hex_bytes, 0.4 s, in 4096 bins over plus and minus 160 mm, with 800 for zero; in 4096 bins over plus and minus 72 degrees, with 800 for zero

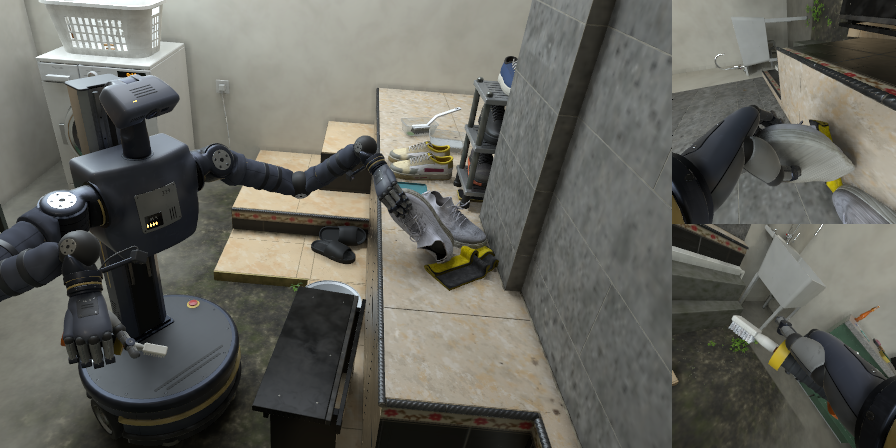R -382 732 645, 6 98 -20, 42 -21 -89, 0, tips 65 96 78, 21 42 88, 5 38 83, -11 38 76, -29 41 67. L 247 731 1293, 80 58 -17, 24 -5 97, 57, tips 16 -10 124, 21 -82 125, 4 -81 125, -13 -75 122, -27 -87 110. Base. Camera 1564, 3 53 85, 100 -6 0

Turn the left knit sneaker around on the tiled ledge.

800800800800800800FFF800800800800800800800800800800800800800800800AA57917E67C86628308F3800800800800800800800800800800800800800800800800800800
